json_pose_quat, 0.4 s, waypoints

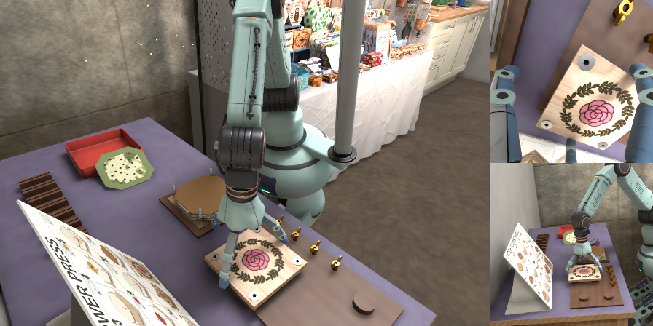R 374 292 30, 0 0 -100, 0 100 0, 142, tips 0 -89 143, 83 47 139, -84 47 138. Base. Camera 690 650 560, -56 -62 -54, -75 66 1
{"arm": {"position": [0.374, 0.292, 0.030], "rotation": [0.001, 0.001, 1.000, 0.000], "gripper": 0.142, "thumb": [0.000, -0.089, 0.143], "index": [0.083, 0.047, 0.139], "middle": [-0.084, 0.047, 0.138]}, "base": [0.000, 0.000, 0.000]}

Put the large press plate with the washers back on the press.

{"arm": {"position": [0.374, 0.296, 0.031], "rotation": [0.001, 0.001, 1.000, -0.001], "thumb": [0.000, -0.081, 0.146], "index": [0.067, 0.039, 0.147], "middle": [-0.068, 0.039, 0.146]}}
